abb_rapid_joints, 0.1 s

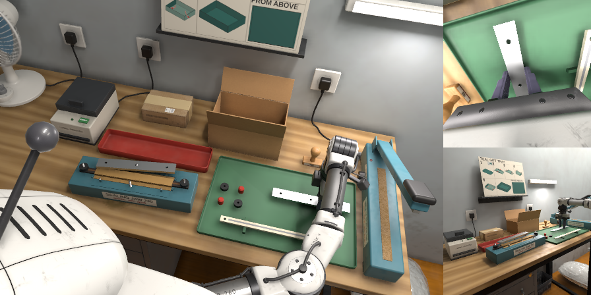R joints 68 94 -88 64 93 -94 -97, 759 -383 26, -1 0 -100, -100 -4 1, 31. Torso joints 502. Base. Camera 58 -219 945, 66 14 -74, 26 -97 5
MoveAbsJ [68.4,93.8,-88.2,63.9,92.8,-93.6,-96.6], vmax, fine, tool0;
g_MoveTo 31.3;
Set_torso [502.0];
Set_base [0.0,0.0,0.0];

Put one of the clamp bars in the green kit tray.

MoveAbsJ [68.5,92.8,-88.5,64.3,92.0,-92.8,-96.3], vmax, fine, tool0;
g_MoveTo 21.4;
Set_base [-0.2,-0.1,0.0];
